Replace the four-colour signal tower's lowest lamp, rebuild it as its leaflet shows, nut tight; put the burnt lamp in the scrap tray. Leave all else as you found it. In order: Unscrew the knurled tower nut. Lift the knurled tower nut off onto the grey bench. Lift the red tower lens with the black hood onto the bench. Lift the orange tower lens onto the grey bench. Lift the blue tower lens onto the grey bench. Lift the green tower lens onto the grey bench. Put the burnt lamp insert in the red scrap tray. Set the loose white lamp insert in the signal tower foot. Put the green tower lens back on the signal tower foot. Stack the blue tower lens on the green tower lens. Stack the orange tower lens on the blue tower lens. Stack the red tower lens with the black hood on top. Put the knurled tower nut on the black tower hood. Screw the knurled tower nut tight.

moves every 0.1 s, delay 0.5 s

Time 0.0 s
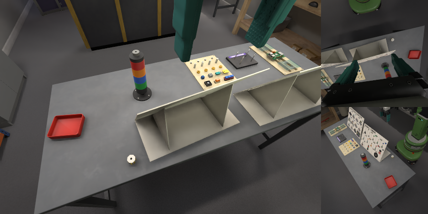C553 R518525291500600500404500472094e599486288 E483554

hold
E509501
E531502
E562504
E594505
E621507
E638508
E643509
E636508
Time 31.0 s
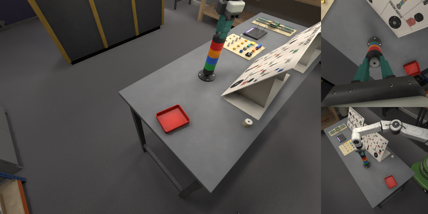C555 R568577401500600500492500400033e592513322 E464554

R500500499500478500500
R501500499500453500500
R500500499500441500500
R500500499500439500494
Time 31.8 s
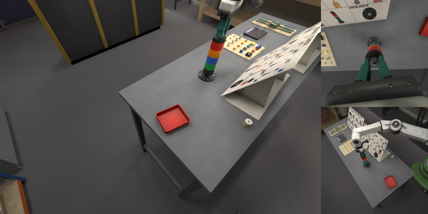C555 R568577401500600500452500412025e592513322 E464554

R500500499500439500500
R500500499500439500500
R500500499499439500500
R501500499499439500500
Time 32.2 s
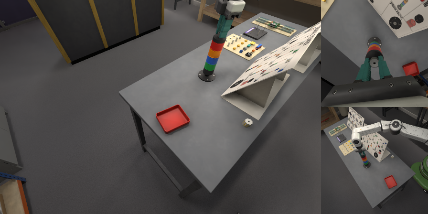C555 R568577401500600500529500404025e592514322 E464554

R501500499500439500500
R501500499500439500500
R500500499500439500500
R500500499499439500500
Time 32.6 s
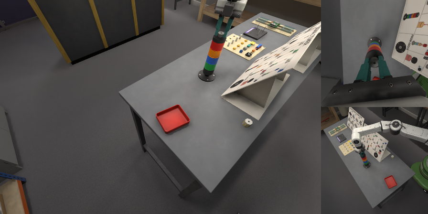C555 R568577401500600500596500473025e592515322 E464554

R500500499499439500500
R501500499500439500500
R501500499500439500500
R501500499500439500500
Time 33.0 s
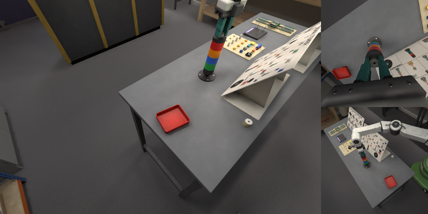C555 R568577401500600500581500559025e592516322 E464554

R500500499499439500500
R500500499499439500500
R500500499500439500500
R501500499500443500500
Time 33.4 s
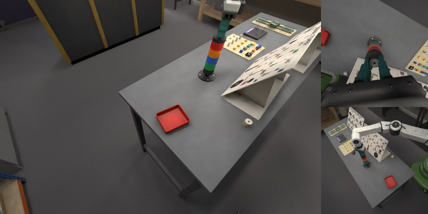C555 R568577401500600500515500599025e592516322 E464554

R501500499500464500500
hold
R500500499499498500500
hold
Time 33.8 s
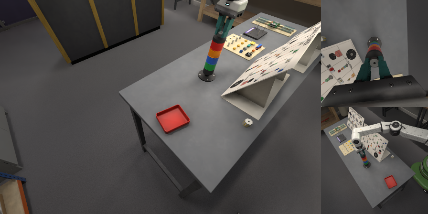C555 R568577401500600500425500566025e593517322 E464554

hold
hold
R501500500500501500510
R501500500500505500508
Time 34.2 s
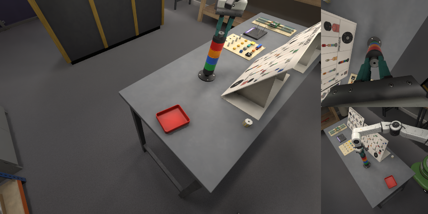C555 R568577401500600500404500528025e593517322 E464554

R501500500500526499500
R500500500500548499500
R499499500500559500500
R500499500500561500500
R500499499500561500500
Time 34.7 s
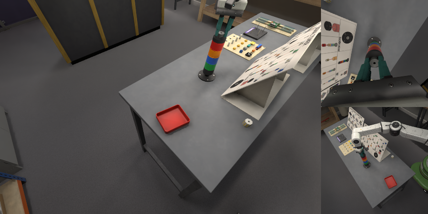C555 R568577401500600500405500530025e592518322 E464554

R500500499500560500500
R500500500501560500500
R500500500501561500500
R500499500500561500500
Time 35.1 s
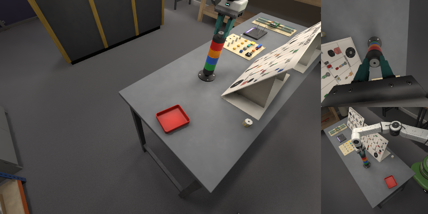C555 R568577402500600500444500583033e592517323 E464554

R500499500500561500500
R499500500500561500500
R500500499500561500500
R500500500500561500500
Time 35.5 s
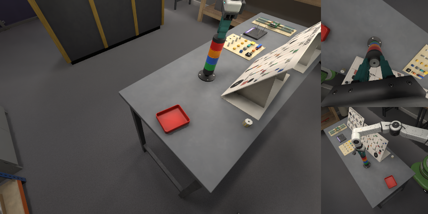C555 R568577401500600500529500596033e592517322 E464554

R500499500500561500500
R500499500500561500500
R500500500500561499500e498495500
R501500500500561499500
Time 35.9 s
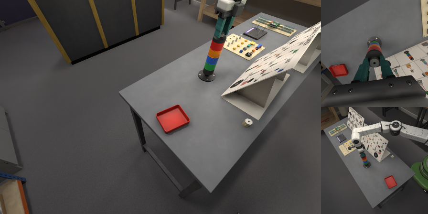C555 R568577401500600500593500536033e592516322 E464554

R500499500500560500500
R500499499500560500500
R500500499500561500500
R500500500500561500500
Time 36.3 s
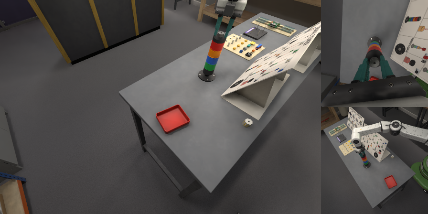C555 R568577401500600500580500440033e592515322 E464554

R501500500500561500500
R500499500500561500500
R500499499500557500487
R500499500500536500500
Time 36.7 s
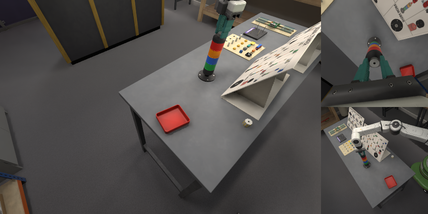C555 R568577401500600500504500400033e591514322 E464554

R500500500500510500500
R500500500500478500500
R500499500500453500500
R500499500500441500500
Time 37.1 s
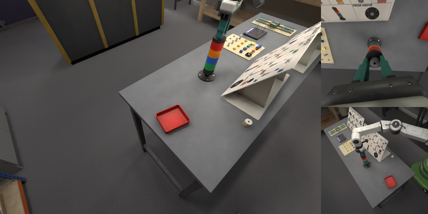C555 R568577401500600500426500433033e591513322 E464554

R500499500500439500500
R500499500500439500500
R500499500500439500494
R500499500500439500500
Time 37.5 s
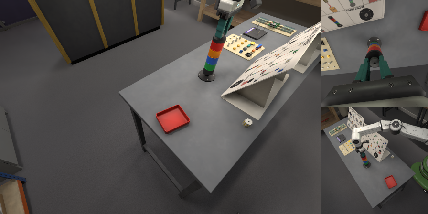C555 R568577401500600500434500425026e591513322 E464554

R500499500500439500500
R501499500500439500500
R501499500500439500500
R500499500500439500500
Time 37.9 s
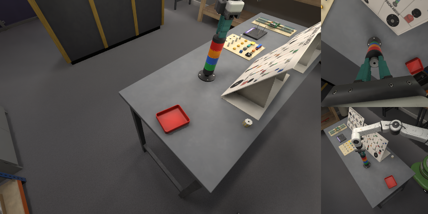C555 R568577401500600500529500404025e591515322 E464554

R500499500500439500500
R500499500500439500500
R500499500500439500500
R500499500500439500500
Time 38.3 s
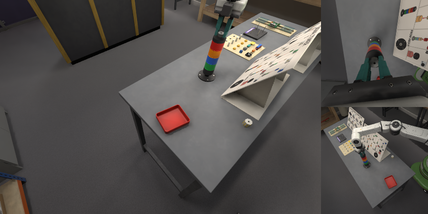C555 R568577401500600500593500463025e592515322 E464554

R500499500500439500500
R501499500500439500500
R501499500500439500500
R500499500500439500500
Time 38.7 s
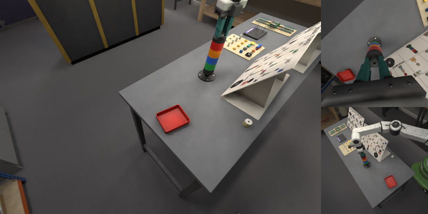C555 R568577401500600500592500539025e592516322 E464554

R500499500500439500500
R500499500500439500500
R500499500500439500500
R500499499500439500500
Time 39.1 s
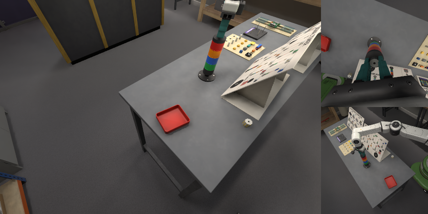C555 R568577401500600500527500596025e592517322 E464554

R500499499500443500500
R500498500500464500500
R500498500499486499500
R500498500
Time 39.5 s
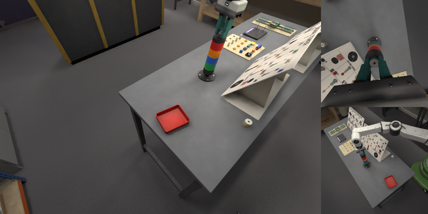C555 R568577402500600500441500581025e592517322 E464554

R500499500500500500500
hold
hold
hold
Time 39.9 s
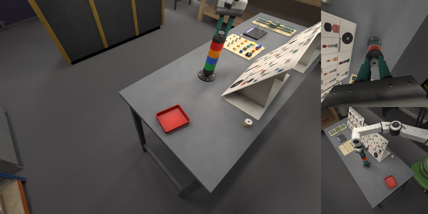C555 R568577401500600500404500528025e593518322 E464554

hold
hold
R500496499500506500500
R500492499500514500500
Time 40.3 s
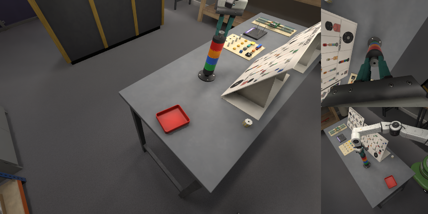C555 R568576401500600500404500528025e592518323 E464554

R500485500500525500500
R499480500500536500500
R495482497500541500500
R490488493500542500500
R481498487500543500500
R474507482500544500500
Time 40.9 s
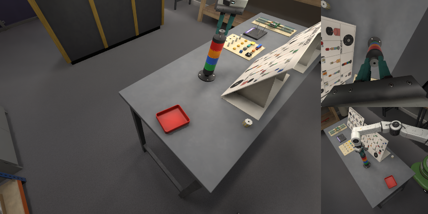C555 R568574401500600500409500541025e592517322 E464554

R470511478500546500500e508495496
R471511475500547500500e508493495
R474511470500546500500e510491494
R477512466500545501500e512487492
